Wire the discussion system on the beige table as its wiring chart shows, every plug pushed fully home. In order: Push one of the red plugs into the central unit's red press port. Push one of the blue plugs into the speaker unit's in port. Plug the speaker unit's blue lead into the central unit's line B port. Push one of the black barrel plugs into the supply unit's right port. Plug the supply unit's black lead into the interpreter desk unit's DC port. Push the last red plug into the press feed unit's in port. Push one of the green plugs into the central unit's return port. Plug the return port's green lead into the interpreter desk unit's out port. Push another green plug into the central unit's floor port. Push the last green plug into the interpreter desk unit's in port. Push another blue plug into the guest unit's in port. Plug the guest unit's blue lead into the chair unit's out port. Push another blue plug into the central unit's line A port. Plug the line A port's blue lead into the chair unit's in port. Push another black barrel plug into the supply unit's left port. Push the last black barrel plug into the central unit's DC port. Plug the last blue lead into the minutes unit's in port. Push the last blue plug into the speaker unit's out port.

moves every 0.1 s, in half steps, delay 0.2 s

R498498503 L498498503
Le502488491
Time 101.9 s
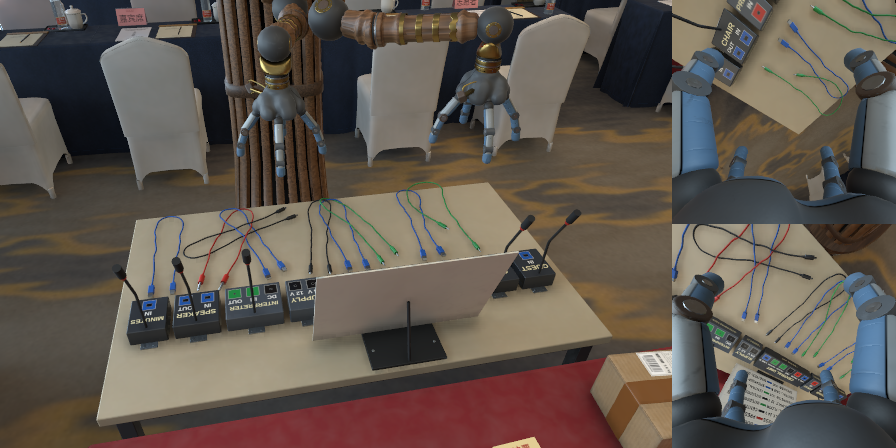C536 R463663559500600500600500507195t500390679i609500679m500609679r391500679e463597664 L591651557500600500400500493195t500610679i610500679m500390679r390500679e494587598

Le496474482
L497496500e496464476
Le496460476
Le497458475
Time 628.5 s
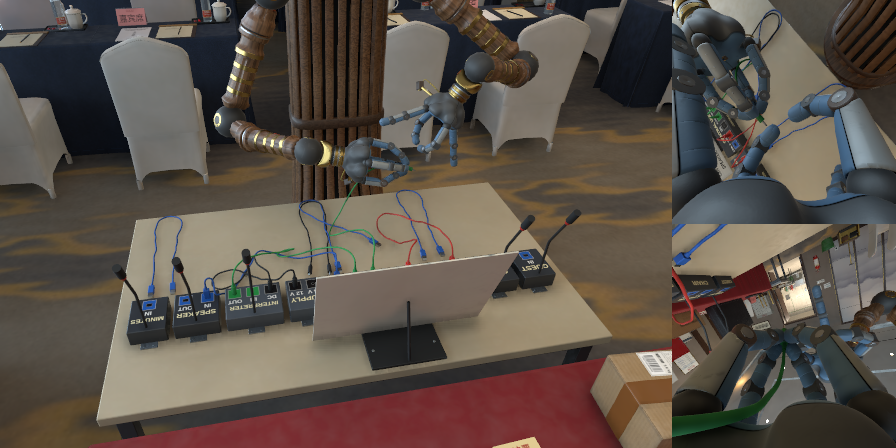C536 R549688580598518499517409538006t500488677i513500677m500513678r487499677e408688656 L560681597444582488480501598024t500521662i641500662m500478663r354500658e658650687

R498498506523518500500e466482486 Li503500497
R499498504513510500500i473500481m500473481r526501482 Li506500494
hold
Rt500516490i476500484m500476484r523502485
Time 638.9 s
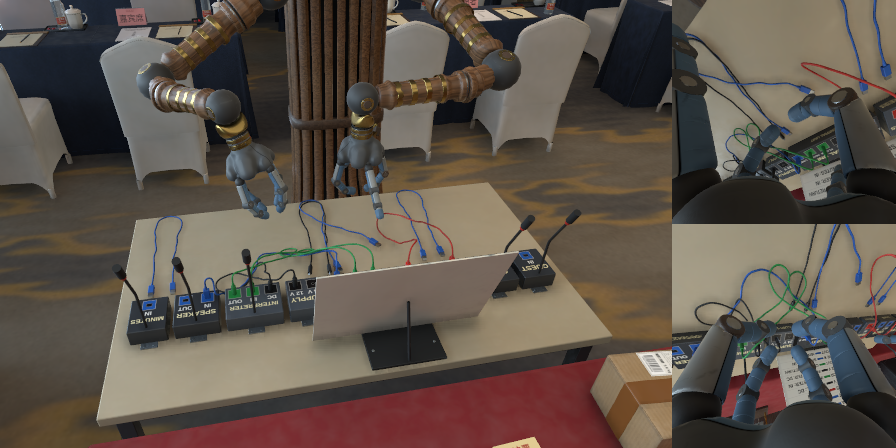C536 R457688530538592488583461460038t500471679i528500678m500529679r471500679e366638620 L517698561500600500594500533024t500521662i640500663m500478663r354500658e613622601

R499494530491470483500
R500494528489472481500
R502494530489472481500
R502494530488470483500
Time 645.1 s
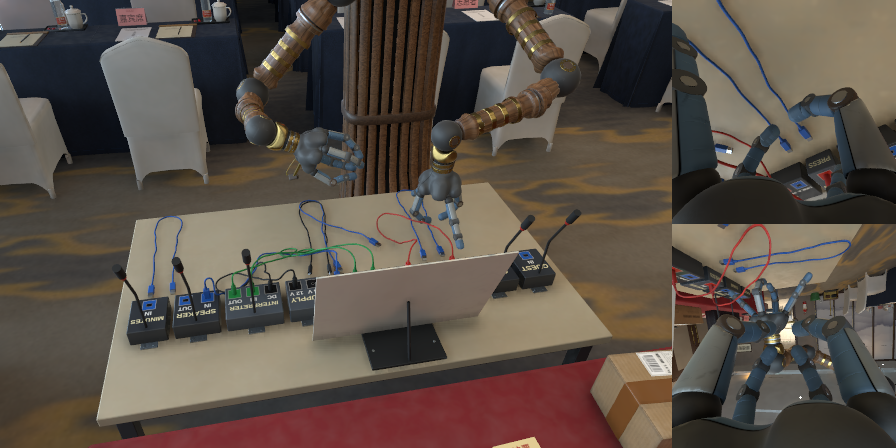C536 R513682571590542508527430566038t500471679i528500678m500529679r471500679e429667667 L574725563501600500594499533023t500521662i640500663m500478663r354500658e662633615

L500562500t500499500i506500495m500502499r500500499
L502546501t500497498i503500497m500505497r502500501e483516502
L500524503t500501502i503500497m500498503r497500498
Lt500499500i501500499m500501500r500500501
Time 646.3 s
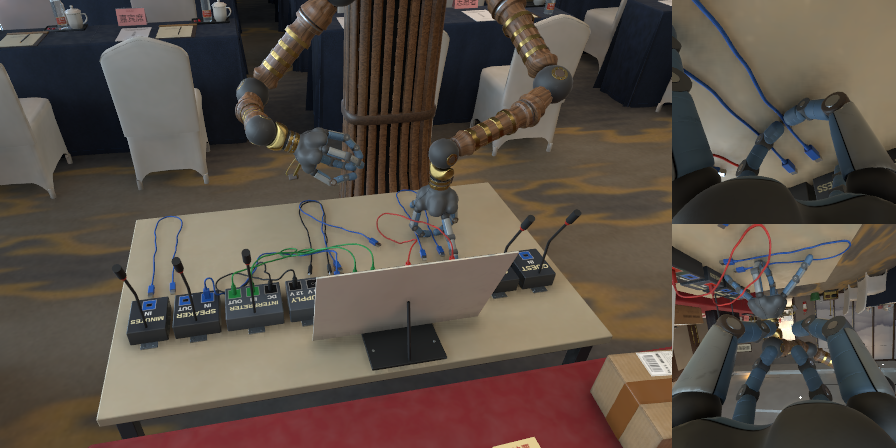C536 R513682571590542508527430566038t500471679i528500678m500529679r471500679e429667667 L573738562500600500596500530006t500513662i646500657m500487662r355500658e658638616

Lt500496501m500504501
L502502504t500496500m500505501
Lt500499500m500502500
Lt500494495i497500503m500509493r502500502
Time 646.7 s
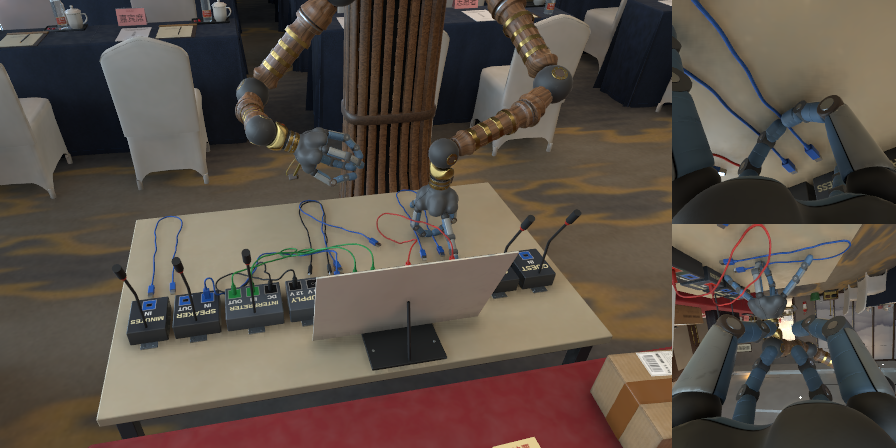C536 R513682571590542508527430566038t500471679i528500678m500529679r471500679e429667667 L573737562500600500596500530000t500509664i646500657m500491664r354500658e658638616

Lt500489491i493500506m500516487r506500505
L502502504t500486488i492500506m500521482r508500506
L502484504i492500506r508500506
L502462504i492500506r508500506
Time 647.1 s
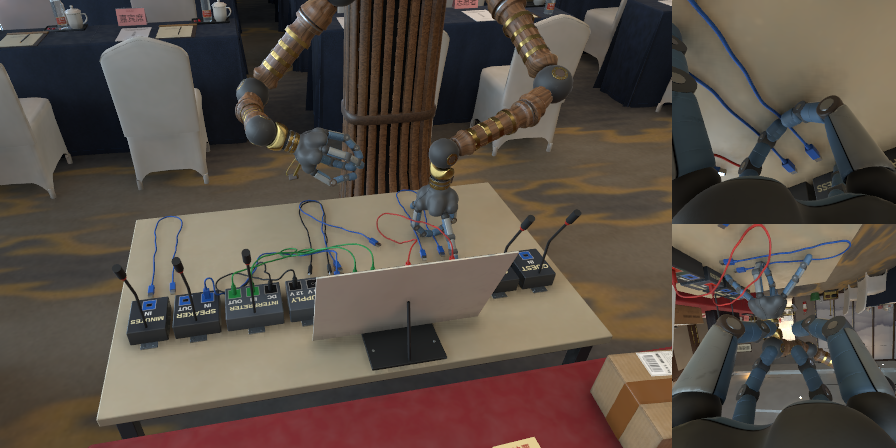C536 R513682571590542508527430566038t500471679i528500678m500529679r471500679e429667667 L573737562500600500596500530000t500508663i640500663m500492663r360500662e658638616

L503442505i492500505r508500505
L503432510i492500505r508500505
L504426514i492500505r508500505e519466489
L507426521i492500505r508500504e520464490
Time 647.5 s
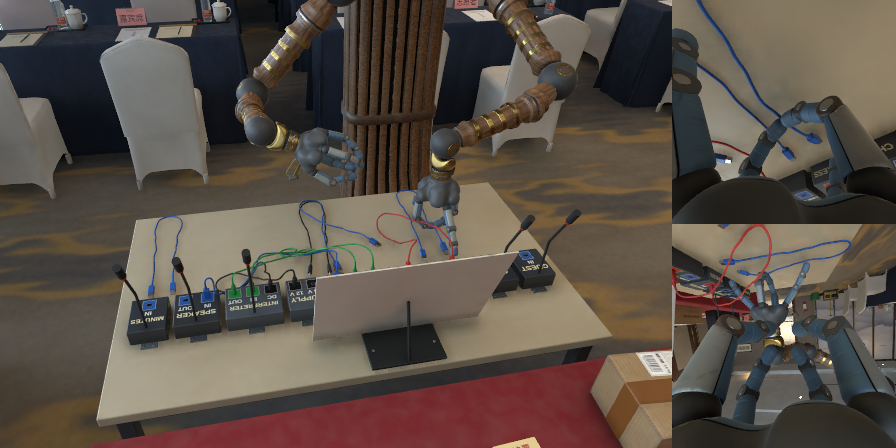C536 R513682571590542508527430566038t500471679i528500678m500529679r471500679e429667667 L574726563500600499596500530000t500508663i630500669m500493663r370500669e662634616

L512434533501496498500i491500505r508500504e526474500
L517446546503490500500i492500504r507500504e531486509
L520460562502488501500i493500503e536498519
L524476570500486500500r504500503e539506525
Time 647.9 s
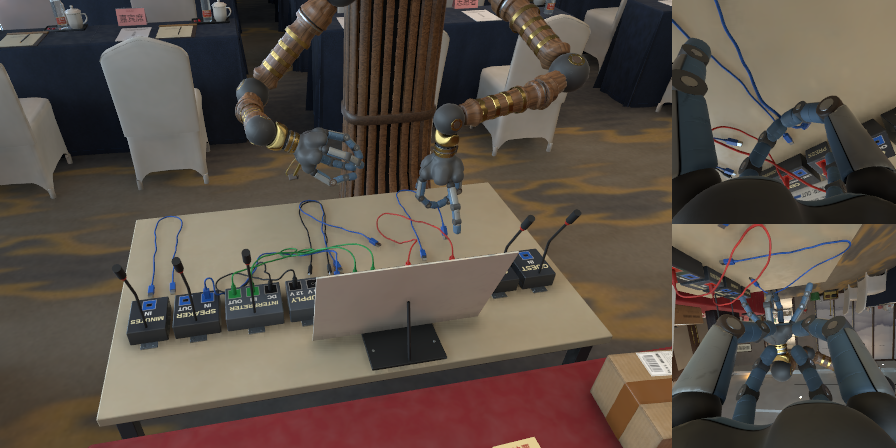C536 R513682571590542508527430566038t500471679i528500678m500529679r471500679e429667667 L576712570500600499594500533000t500508663i620500675m500493663r379500674e669628616

L524496567501486498500r504500502e531512525
L519516556503490500500
L513540541
L509556530
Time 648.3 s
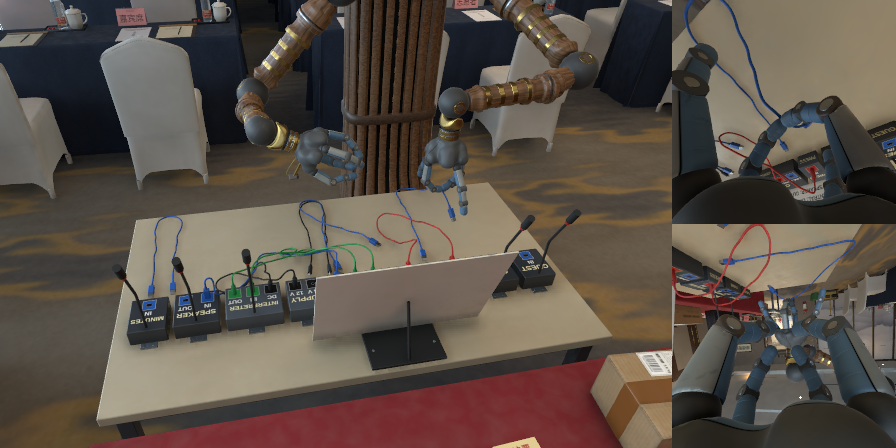C536 R513682571590542508527430566038t500471679i528500678m500529679r471500679e429667667 L580710583500600499591501541000t500508663i616500677m500493663r383500676e676630621

L510566523
L508570522e498530519
L508568522e499528517
L508560522e499526517
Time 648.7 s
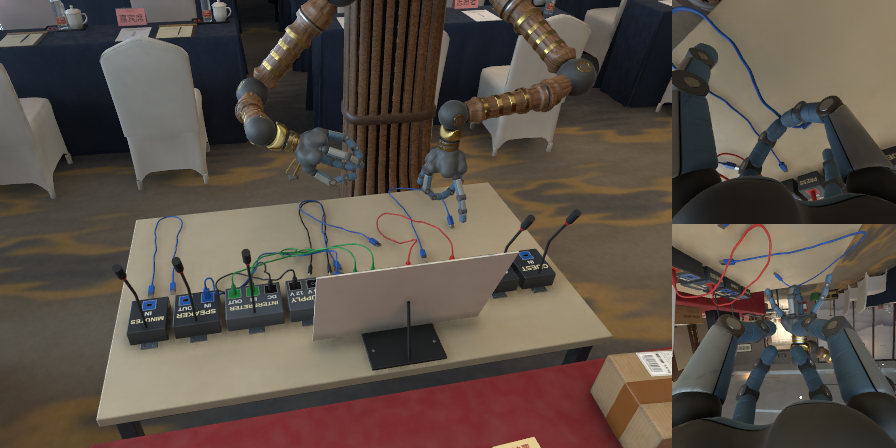C536 R513682571590542508527430566038t500471679i528500678m500529679r471500679e429667667 L582725589500600500591500542000t500508663i616500677m500493663r384500677e678638627

L506534515t500491492i507500497m500513488r492500496
L503508505t500501496i517500491m500501495r483500491
Lt500507499i523500487m500492499r477500486
Lt500508500m500491500
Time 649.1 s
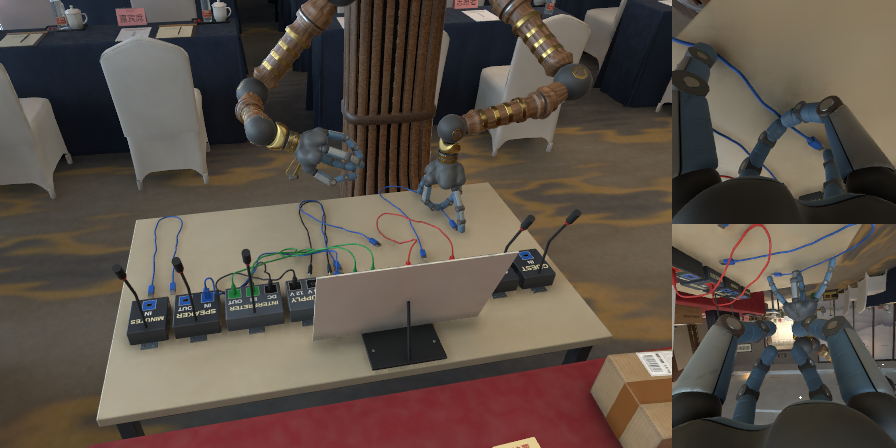C536 R513682571590542508527430566038t500471679i528500678m500529679r471500679e429667667 L583733592500600500591500542000t500509663i623500673m500492663r376500673e678641630

Lt500507502i514500489r486500490
Lt500502501r491500493
Lm500499501
L500492503t500503500m500497500
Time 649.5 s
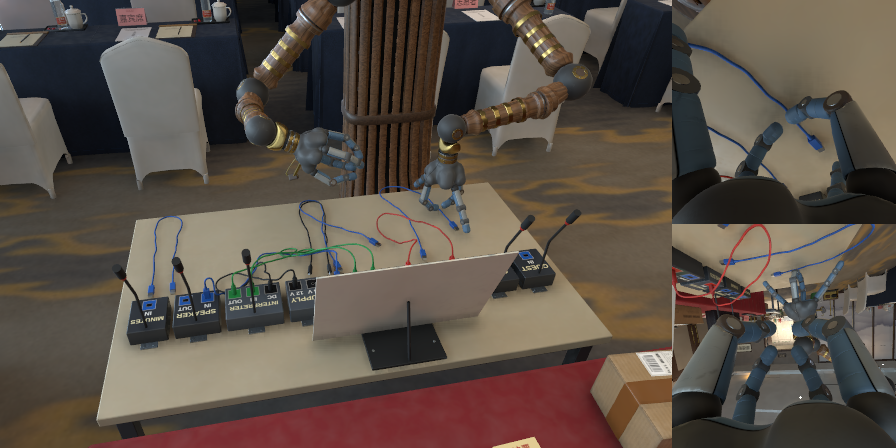C536 R513682571590542508527430566038t500471679i528500678m500529679r471500679e429667667 L583733592500600500591500542014t500517663i643500660m500483663r356500659e678642630

L500458503t500505500i501500499m500495500
L503422500
L503412492
L504420482e505460478
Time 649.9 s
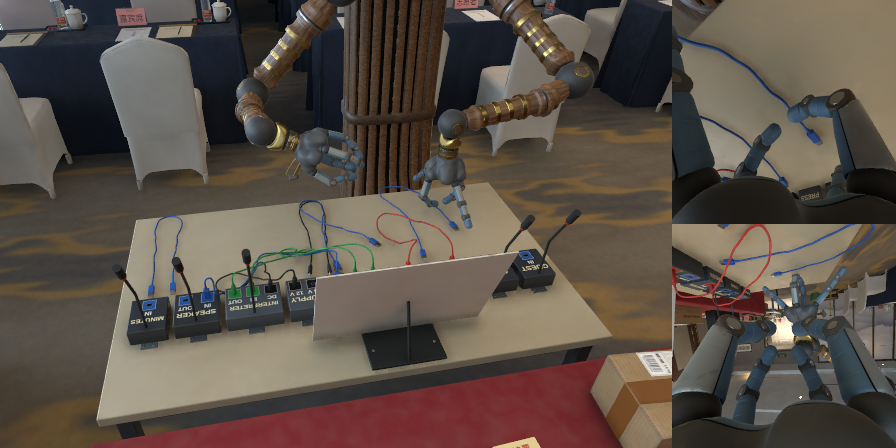C536 R513682571590542508527430566038t500471679i528500678m500529679r471500679e429667667 L583727592500600500591500542021t500520663i646500658m500480663r354500657e679640629

L507438462500510500500e500454472
L511454440500522500500
L515472426500528500500
L516488421500528500500
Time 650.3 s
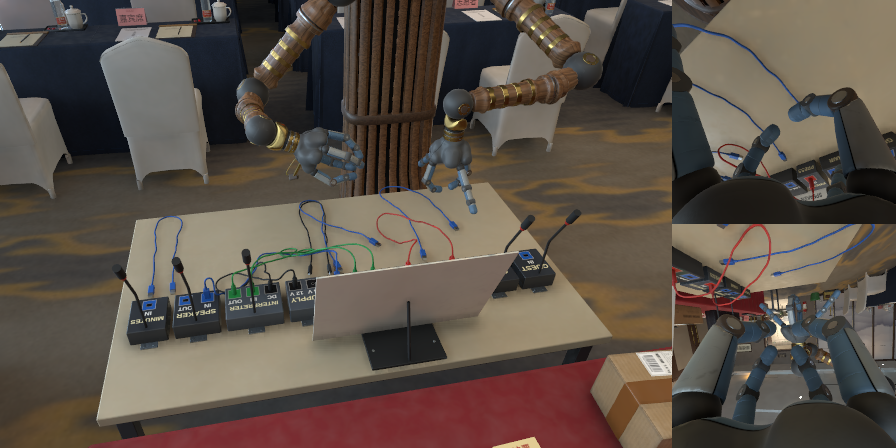C536 R513682571590542508527430566038t500471679i528500678m500529679r471500679e429667667 L585710583500600500594500535024t500521663i646500658m500478663r354500657e681629623

L514510434500524500500
L513532452500516500500
L507556472497508500500e481516495
L504570488e483524502
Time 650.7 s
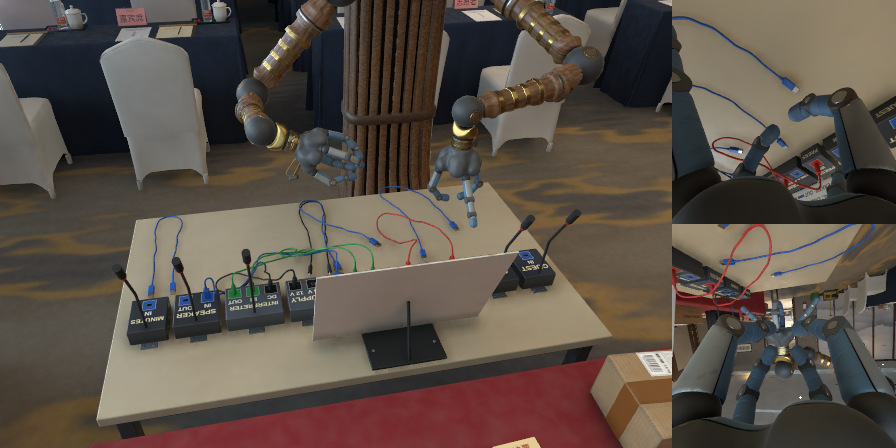C536 R513682571590542508527430566038t500471679i528500678m500529679r471500679e429667667 L587713568500600501599500517024t500521663i646500658m500478663r354500657e677626619

L502546497497500500500e489522504
L502514504
L502500504
hold
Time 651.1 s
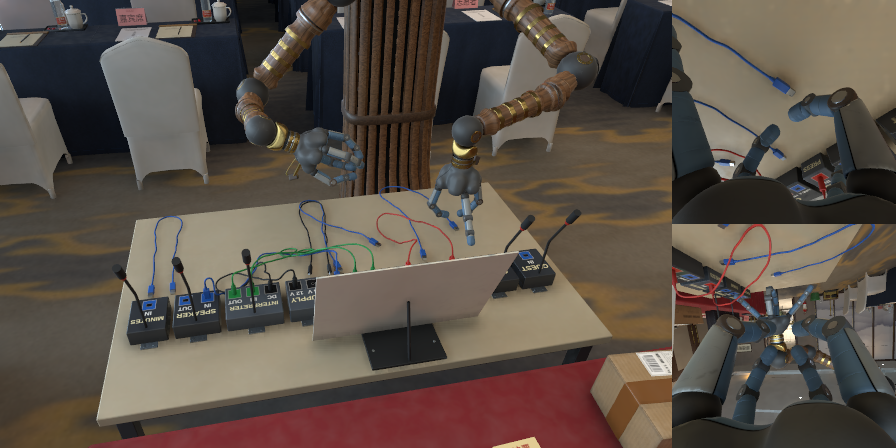C536 R513682571590542508527430566038t500471679i528500678m500529679r471500679e429667667 L588722566500600500599500516024t500522663i646500658m500478663r354500657e675629620

L503504502
L511526506500494500500
L520548510500488500500
L520552513500488500500
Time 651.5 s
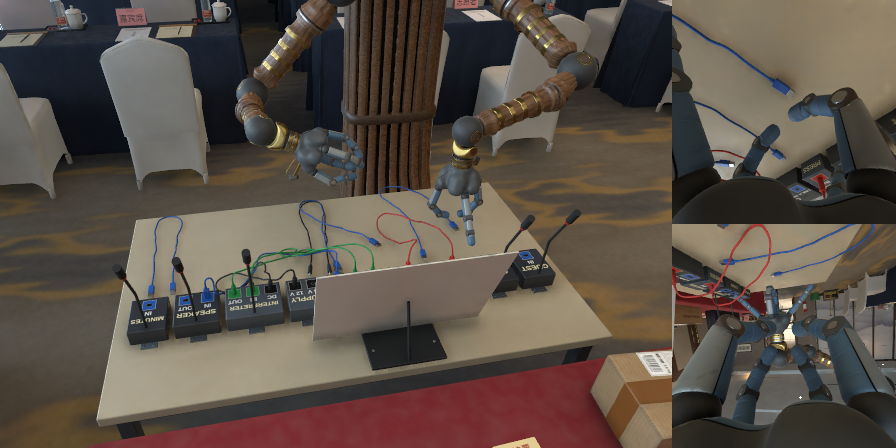C536 R513682571590542508527430566038t500471679i528500678m500529679r471500679e429667667 L588723566500600500599500516024t500521663i646500658m500478663r354500657e675630620

L517546511500490500500
L512538507e498516509
L506530505e495510503
L503516502497500500500e496506502
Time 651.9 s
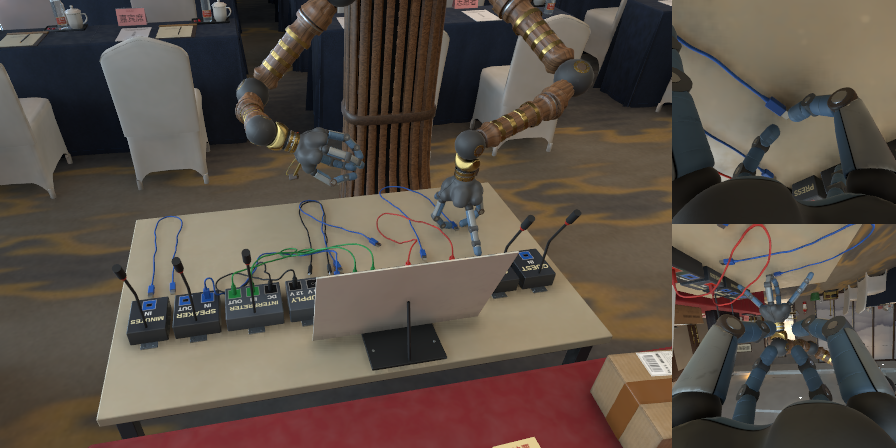C536 R513682571590542508527430566038t500471679i528500678m500529679r471500679e429667667 L592735569500600501597500525024t500522663i646500658m500478663r354500657e675636624

hold
hold
Lt500498500m499502500
Lt500496500m500504500
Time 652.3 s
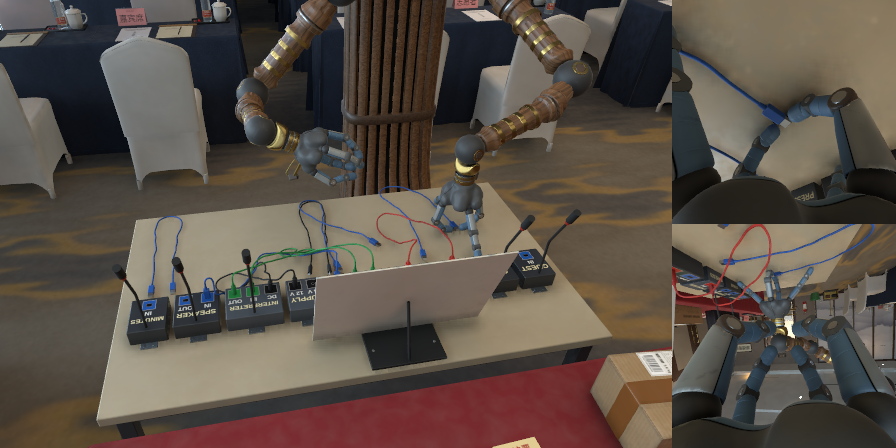C536 R513682571590542508527430566038t500471679i528500678m500529679r471500679e429667667 L592738569500600500597500525023t500521662i646500658m500479662r354500657e675637625

Lt500496501
Lt500496501m500504501
Lt500496501m500504501
Lt500495500m500504500
Lt500495500m500505500
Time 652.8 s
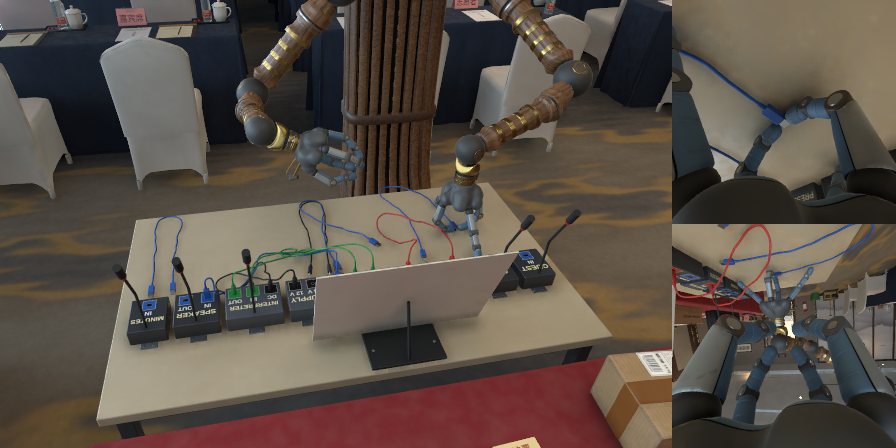C536 R513682571590542508527430566038t500471679i528500678m500529679r471500679e429667667 L593738569500600500597500525013t500515663i646500658m500483663r354500657e675637625

Lt500495496i497500502m500509494r502500502
Lt500490490i492500506m500518485r505500505
Lt500485485i492500506m500525477r509500508
L500498503i492500506r509500507
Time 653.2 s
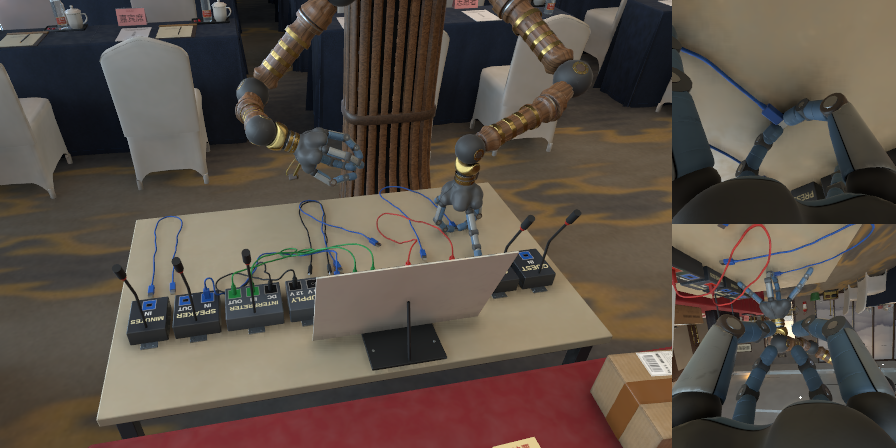C536 R513682571590542508527430566038t500471679i528500678m500529679r471500679e429667667 L592738568500600500597500525008t500513663i644500659m500485663r355500658e675637625

L502484504t500483486i492500506m500525478r508500506
L502466501i492500505r508500506
L502448501i492500505r508500505
L500434503i492500505m500526478r508500505
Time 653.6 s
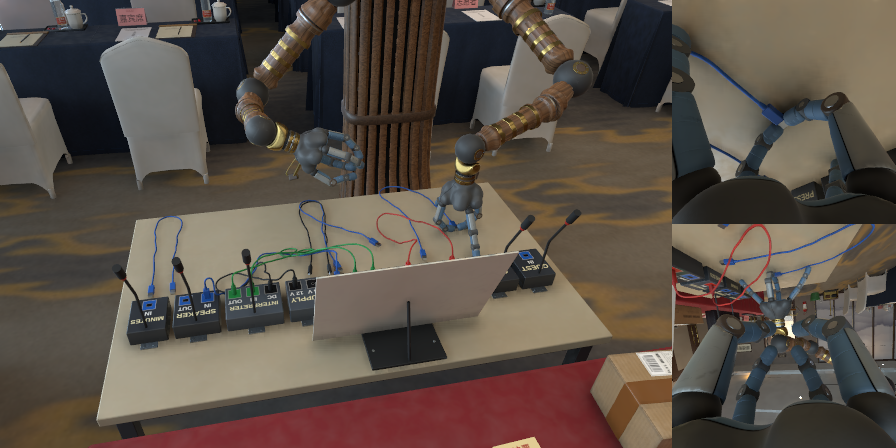C536 R513682571590542508527430566038t500471679i528500678m500529679r471500679e429667667 L593735569500600500597500525008t500513663i634500666m500485663r365500667e676636625

L500418503e513462487
L502410501i493500504r507500504e512454484
L500418503502496501500i493500504e511462489
L497432508500492503500i493500504
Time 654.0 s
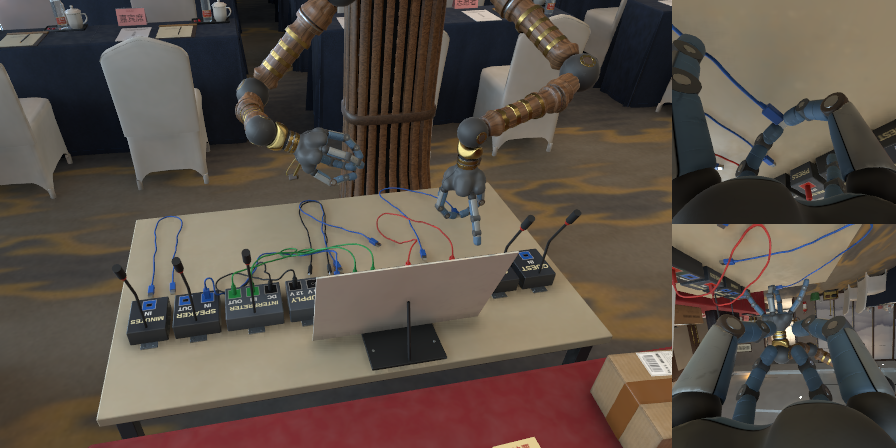C536 R513682571590542508527430566038t500471679i528500678m500529679r471500679e429667667 L592722569500600499597500525008t500513663i626500671m500485663r373500672e679631623

L494450511498482506500i494500503r503500501
L493466512497472510500
L492480514497468513500i497500501r503500501
L490488515497468513500r504500502
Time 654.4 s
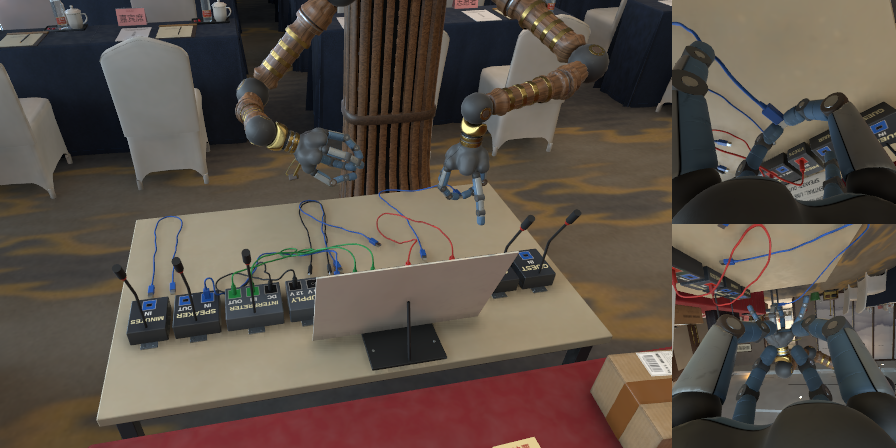C536 R513682571590542508527430566038t500471679i528500678m500529679r471500679e429667667 L591706570497600498594504535008t500513663i618500676m500485663r380500675e684626625

L490490515496468515500e516526528
L490490515496468515500
L490490515499468514500
L490490515500468516500
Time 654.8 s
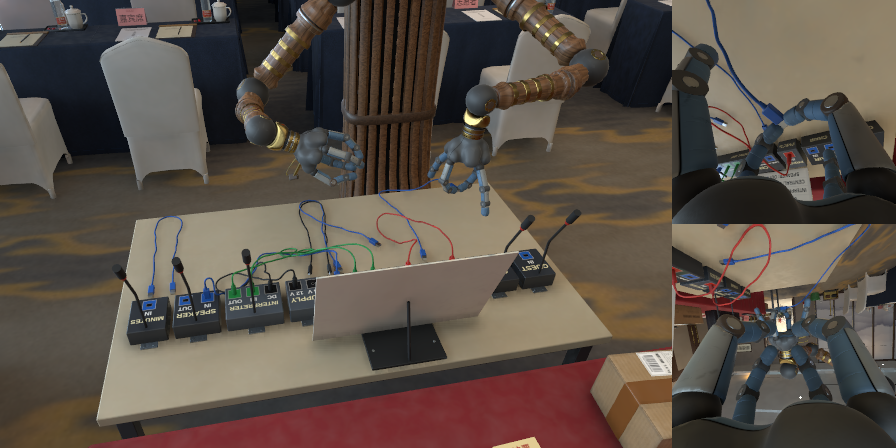C536 R513682571590542508527430566038t500471679i528500678m500529679r471500679e429667667 L589703573487599493581514557008t500513663i615500677m501485663r384500677e688632631

L490490515500468516500
L490490515500468516500
L489488517500468516500e507532533
L490490515500468516500e507532533
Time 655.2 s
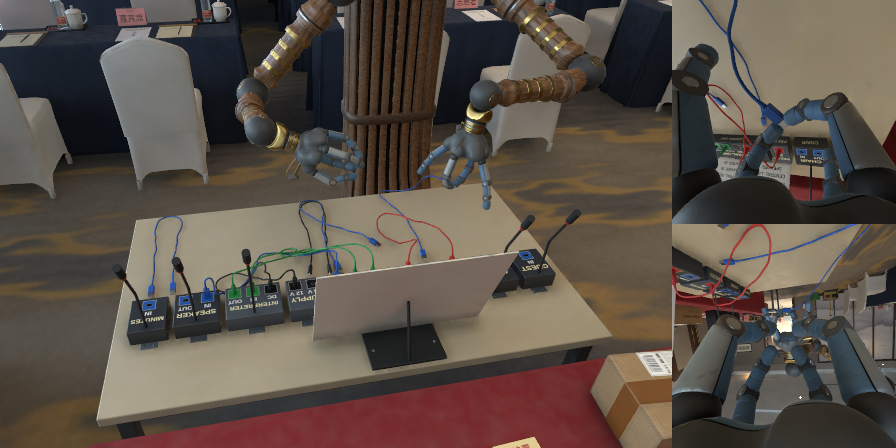C536 R513682571590542508527430566038t500471679i528500678m500529679r471500679e429667667 L586701575478597489562523575008t500513663i615500677m501485663r384500677e690640639

L490490515502470517500
L490490515504470518500
L490490515504470518500
L490490515504470518500
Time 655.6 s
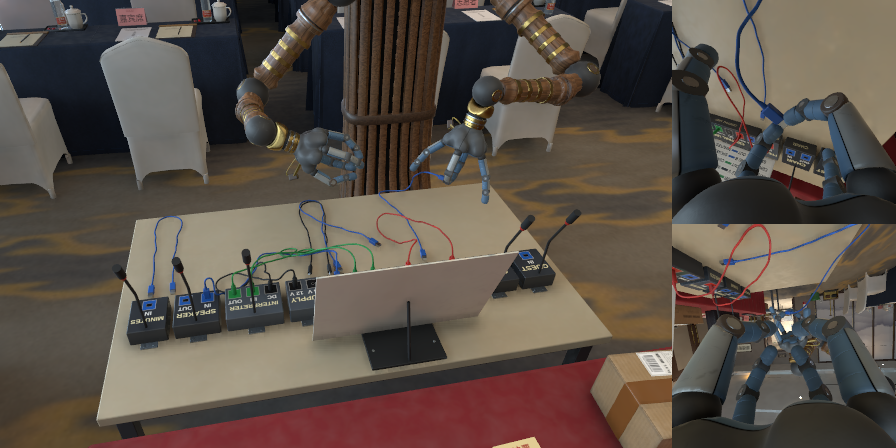C536 R513682571590542508527430566038t500471679i528500678m500529679r471500679e429667667 L583699578471594484541527587008t500513663i615500677m501485663r384500677e691646645

L490490515505470519500
R508500503 L489488517505472519500
R540502514503500490500 L490490515506472518500e490534538
R573506524503500480500 L490490515508472519500e490534538
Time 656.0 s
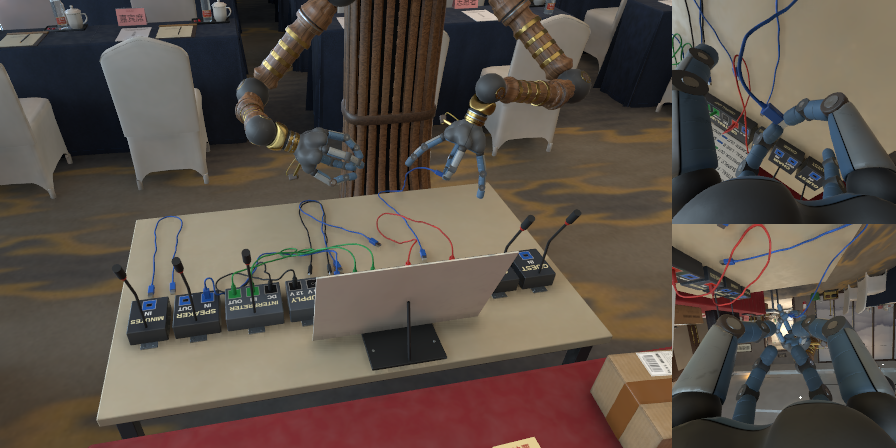C536 R513682571590542508527430566038t500471679i528500678m500529679r471500679e429668667 L580697581461590479513528595008t500513663i615500677m501485663r384500677e689658657

R586510530504500475500 L490490515508472519500
R589510529504500475500e565550521 L490490515508472519500
R587508528504500475500e564542520 L490490515510474520500
R586508530506500477500e565540521 L490490515510476520500
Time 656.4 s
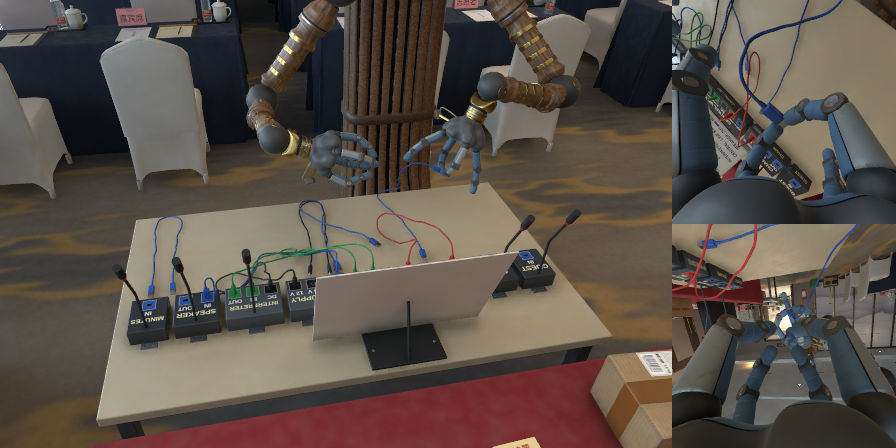C536 R526683575595530509518425564038t500471679i528500678m500529679r471500679e438675670 L578695583455586475491523597008t500513663i615500677m501485663r384500677e688664664

R586508530506500477500e546528516 L493494509504484514500
R580508528503498477500e512508504
R548506517e495498496
R515502507501500496500e495496496
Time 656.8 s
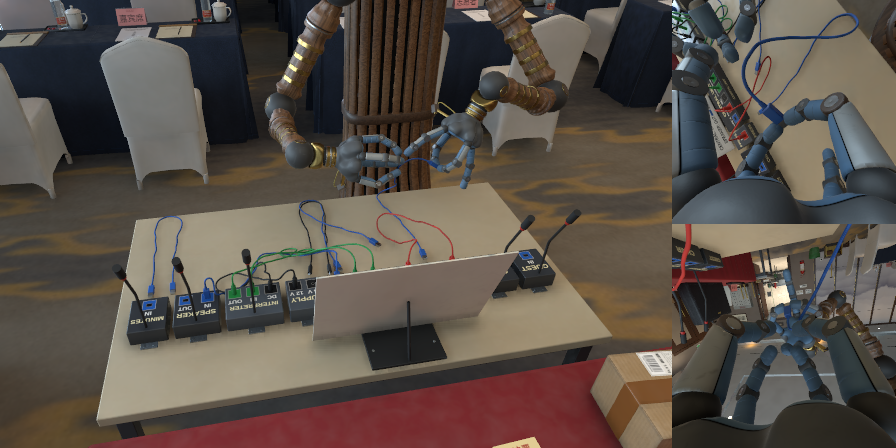C536 R545684581599512510503421561038t500471679i528500678m500529679r471500679e451684675 L575693586448581472471514595008t500513663i615500677m501485663r384500677e683671673

Re497498498 L500498503
hold
Ri500499501
hold
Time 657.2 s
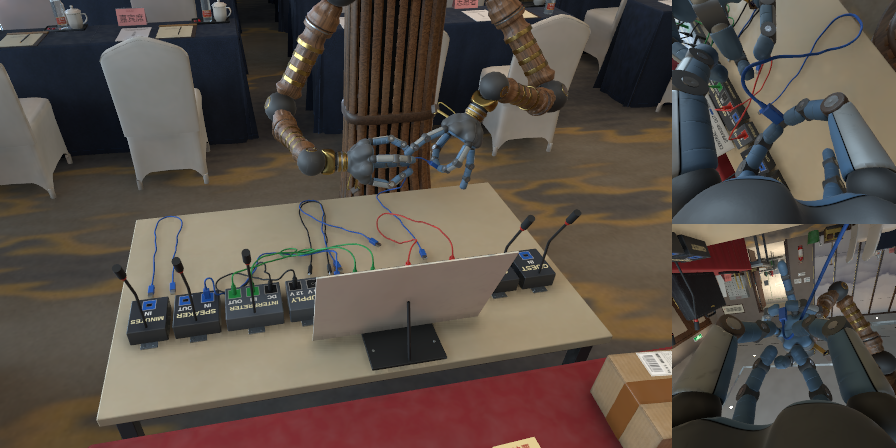C536 R552685583599505510498420560038t500471679i529500679m500529679r471500679e450683675 L575693586448580472471514595008t500513663i615500677m501485663r384500677e684671673

R502498504508506503500t500495500i506499500m500505500r495500500e482490504
R503494510518514506500i506500500e446470513
R502492514525518507500i506500500e424452516
R500492516529522505500i502501500e416442513
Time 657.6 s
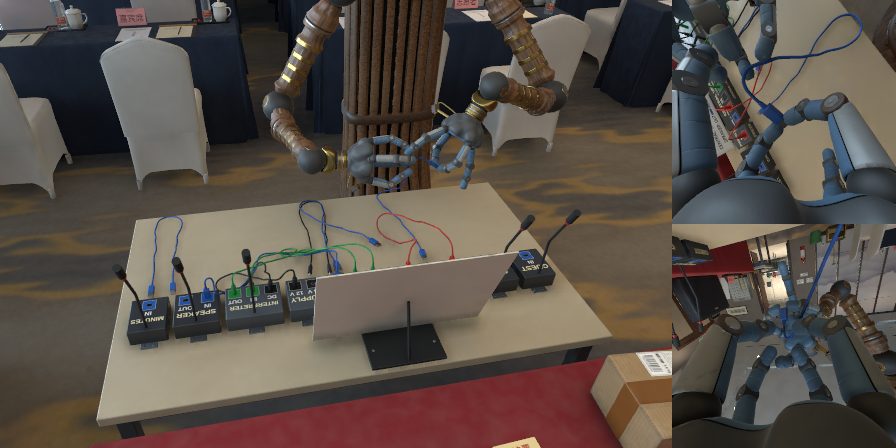C536 R552685583600507508501418557042t500469679i532499679m500531679r469500679e448683676 L575693586448580472471514595008t500513663i615500677m501485663r384500677e684671673

R509494515529522505500i500501500e424444506
R520494513525518504500i499501500e442452495
R533496510516512502500e461462479
R543500506i499500500e477474461
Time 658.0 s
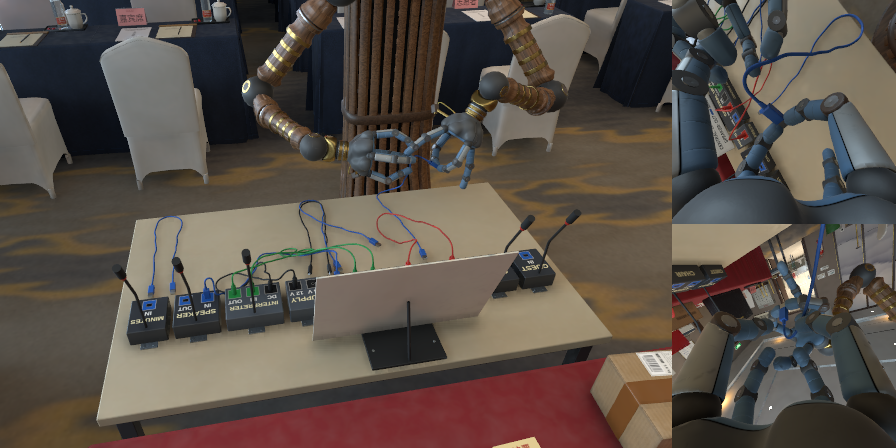C536 R554684585599511494512408537047t500466679i535500679m500534679r467500679e431671679 L575693586448580472471514595008t500513663i615500677m501485663r384500677e684671673

R549502503e493488457
R550506498i498500499e509504463
R540508498t500505500i494500500m500495500r505500500e515510474
R524506501t500507497i490500496m500490496r510500496
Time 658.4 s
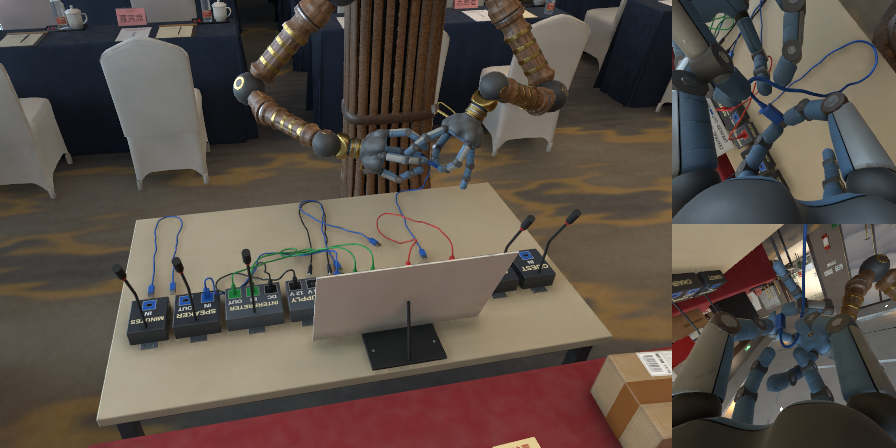C536 R564684586599512492514406532047t500466679i534500679m500534679r467500679e426665670 L575693586448581472471514595008t500513663i615500677m501485663r384500677e684671673

R512506501500502500500t500502500i499500501m500498500r502500500
R510508500t500503499i496500498m500495498r505500498
R510508500t500510496i486500494m500486494r514500494
R512508501t500501500i499499500m500498500r502500500
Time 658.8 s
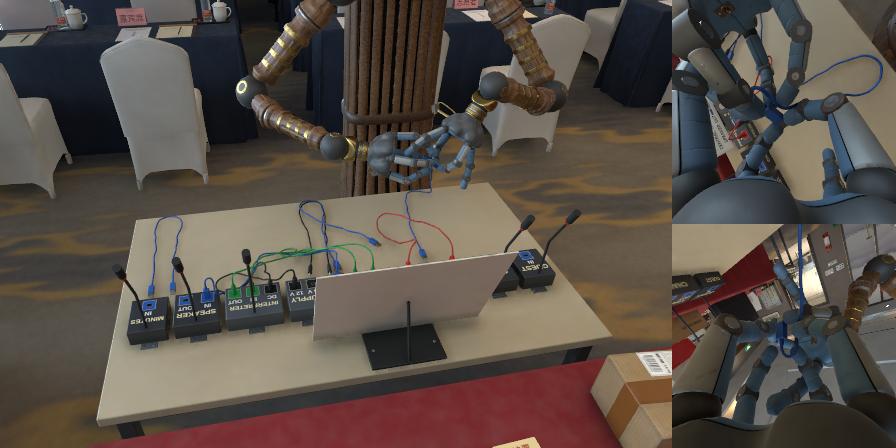C536 R568686585599512491514406532037t500471678i527501677m500528678r472500678e428667668 L575693586448581472471514595008t500513663i615500677m500485663r384500677e684671673

R510506500t500504499i494499498m500494498r506500498
Rt500494503i510499505m500509504r491500504
Ri512498506
Rt500499502i508498505m500503503r497500503
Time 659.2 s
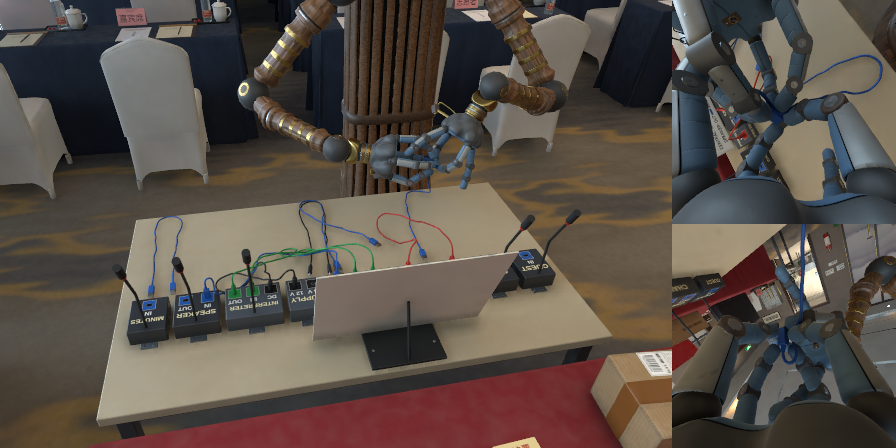C536 R570687585599512491514406531024t500476677i520501674m500521675r479500675e429668668 L576693586448581472471514595008t500513663i615500677m500485663r384500677e684671673

Rt500504501i502498504r502500502
Ri500498502m500496500r504500500
Rt500505500i499498502m500495500r505500500
Rt500505500i499498502m500495500r506500500
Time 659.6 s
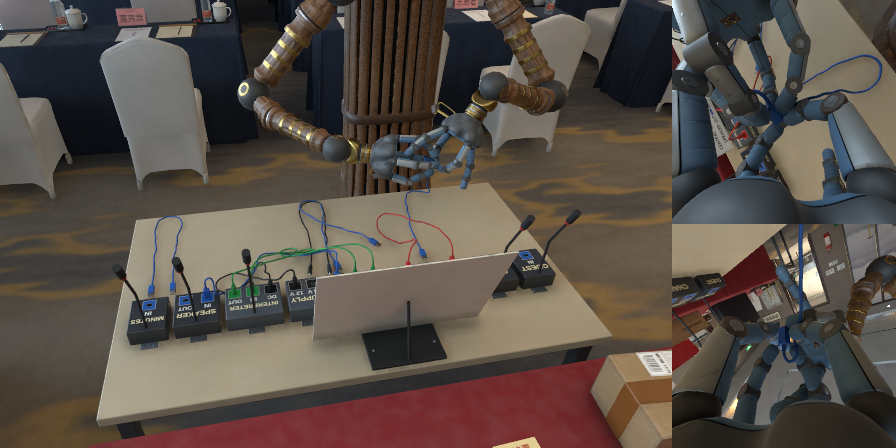C536 R569687585599512491514406531030t500476679i521502677m500525679r475500679e429668668 L576693586448581472471514595008t500513663i615500677m500485663r384500677e684671673

Rt500505500i499498502m500495500
Rt500505500i498498501m500495500r506500500
Rt500505500i497498501m500495500r506500500
Rt500505500i496499501m500495500r501500499
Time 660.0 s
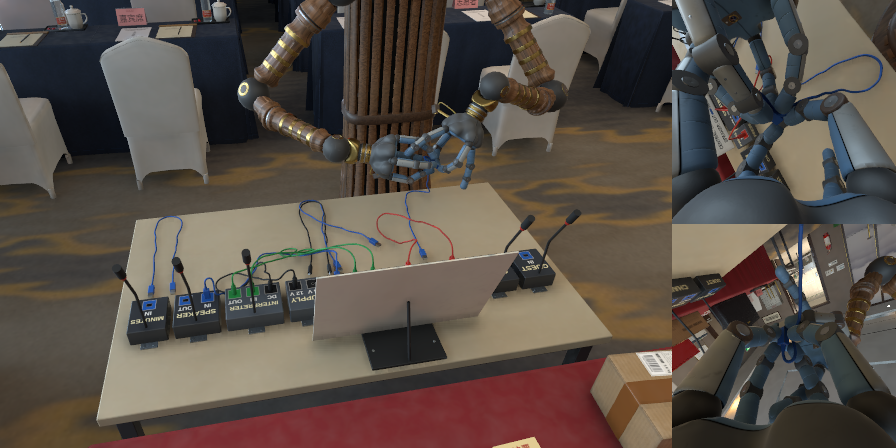C536 R569687585599512491514406531017t500482679i519501678m500519679r481500680e429668668 L576693586448581472471514595008t500513663i615500677m500485663r384500677e684671673

Rt500501499i495499500m500494499
Rt500500499i500499499m500493499
Rt500507496i491499495m500491495r510500495
Rt500518490i475499485m500476484r526500485
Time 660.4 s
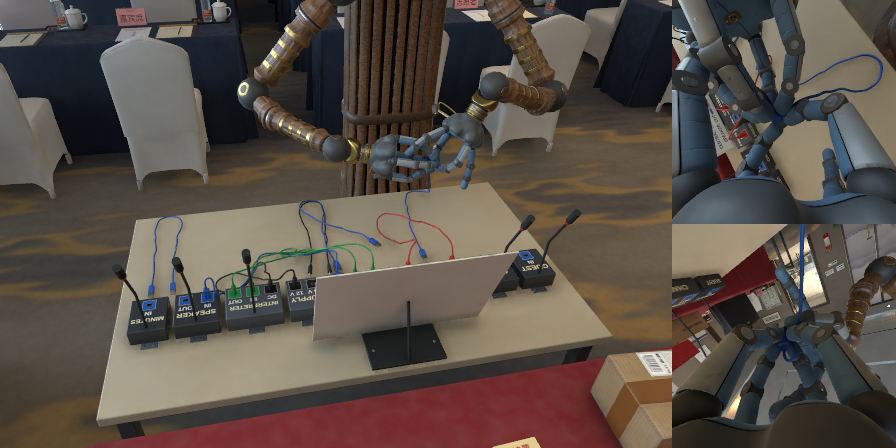C536 R569687585599512491514406531012t500484679i517501680m500516680r481500679e429668668 L576693586448581472471514595008t500513663i615500677m501485663r384500677e684671673

Rt500527482i462499473m500463471r538500473
Rt500529480i460499469m500460468r541500469
hold
Rr539499470
